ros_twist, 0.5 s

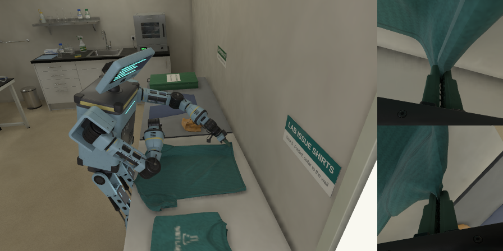R 221 148 134, -8 48 -87, -87 40 30, 3. L 715 210 72, 64 6 -77, -17 98 -7, 4. Base. Camera 601 -1210 1042, -10 86 -50, 99 10 -3

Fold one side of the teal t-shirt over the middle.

right_twist: {linear: {x: 0.013, y: -0.061, z: 0.036}, angular: {x: -0.21, y: 0.33, z: -0.54}}
right_gripper: {position: 0.003}
left_twist: {linear: {x: 0.003, y: -0.025, z: 0.008}, angular: {x: -0.03, y: -0.02, z: -0.01}}
left_gripper: {position: 0.006}
cmd_vel: {linear: {x: 0.000, y: 0.000}, angular: {z: 0.000}}
